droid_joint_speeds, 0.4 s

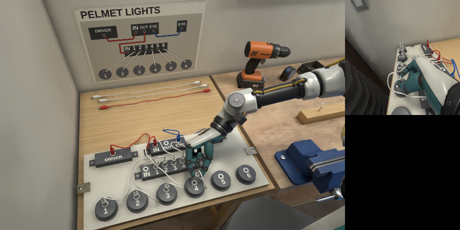R joints -33 74 122 125 -36 -21, 258 -213 92, -32 69 -65, 89 45 4, 1, tips 15 35 124, 16 58 125, 7 44 66, -10 42 59, -21 40 54. Torso joints 455. Base. Camera 198 94 677, 30 -60 -74, -87 -49 4

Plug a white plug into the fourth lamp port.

[0.12, -0.36, -0.11, -0.32, -0.28, 0.13, 1.00, 0.000, 0.000, 0.000, 0.000, 0.000, 0.000, 0.000, 0.000, 0.000, 0.000, 0.000, 0.000, 0.000, 0.000, 0.000, 0.000, 0.000, 0.000, 0.000]
